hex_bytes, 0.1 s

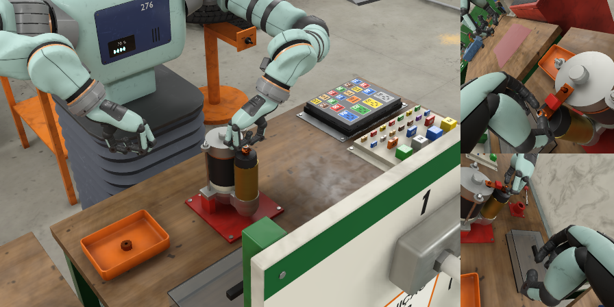R -187 543 727, 0 100 0, 98 0 -20, 6, tips 14 26 91, 15 52 91, 5 37 62. L 11 608 826, 1 100 1, 84 -1 55, 7, tips 15 -25 90, 15 -54 92, 6 -36 62. Base. Camera 795, -2 60 80, 100 3 0

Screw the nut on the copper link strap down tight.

8078017FE800800800EC68008008008008008008008008008018058078097EE5B3E8A800800800800800800800800800800800800
